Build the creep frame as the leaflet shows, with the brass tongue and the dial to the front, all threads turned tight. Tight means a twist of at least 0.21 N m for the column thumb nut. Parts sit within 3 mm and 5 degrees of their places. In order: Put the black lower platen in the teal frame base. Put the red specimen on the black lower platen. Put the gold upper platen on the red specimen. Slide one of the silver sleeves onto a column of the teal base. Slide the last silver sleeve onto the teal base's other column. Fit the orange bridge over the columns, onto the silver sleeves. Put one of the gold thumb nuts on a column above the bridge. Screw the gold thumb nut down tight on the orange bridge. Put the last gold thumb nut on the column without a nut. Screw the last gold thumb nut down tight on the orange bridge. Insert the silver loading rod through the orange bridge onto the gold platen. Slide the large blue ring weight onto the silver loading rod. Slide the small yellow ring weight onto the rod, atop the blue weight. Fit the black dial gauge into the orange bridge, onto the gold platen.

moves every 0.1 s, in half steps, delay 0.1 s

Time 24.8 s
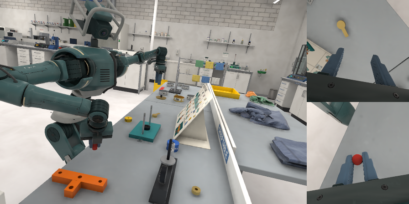C517 R451604414481587546593500537019e391537371 L515561563500600500477500597056e477524624

R556428574500476500500
R558432575502476501500
R559434578503476499500e627448509
R562440580503474499500e629444521
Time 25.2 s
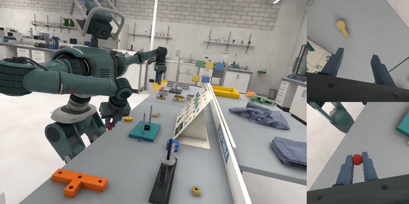C517 R463586431473587541584501554019e415530368 L516561563500600500477500597056e477524624

R565446584501474498500e631448537
R565456587500472500500e630458550
R565464587500472500500e625466563
R569476589501470498500e622474577
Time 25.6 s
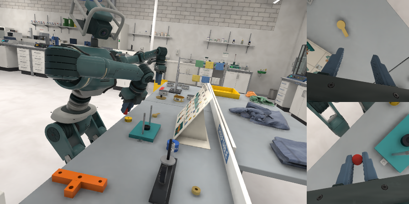C517 R477575448465587535571500570019e443519375 L516561563500600500477500597056e477524624

R572488591501470498500e612484586
R572500591500472500500e606496596
R568514586500472500500e592506600
R557548573501476498500
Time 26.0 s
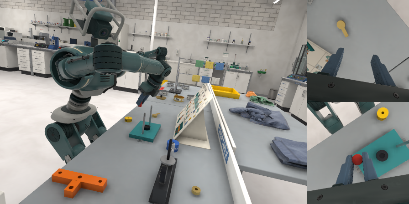C517 R492571468458587527554501584019e468515394 L516561563500600500477500597056e477524624

R544582556501482498500
R529602530500490500500
R515600511500496500500
R506580501501498498500
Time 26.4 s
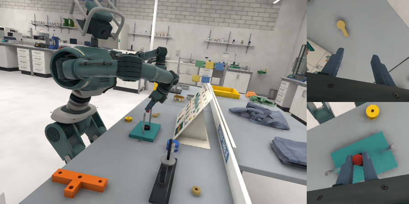C517 R501586481454586521542500591019e482524410 L516561563500600500477500597056e477524624

R503556499e504524505
R501528498
R499510497498500499500
hold
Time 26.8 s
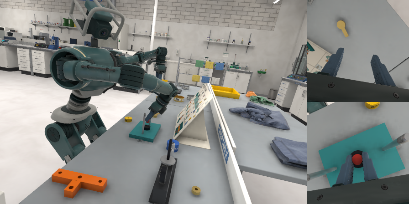C517 R502599481454587521541500591019e483530412 L516561563500600500477500597056e477524624

hold
R500500500
R500504500
R498508499
R498510499
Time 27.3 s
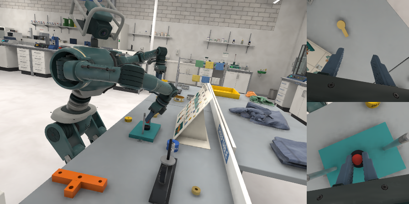C517 R502599481455587520541500591019e483530412 L516561563500600500477500597056e477524624

R498510499
R498510499
R497512498
R498512499
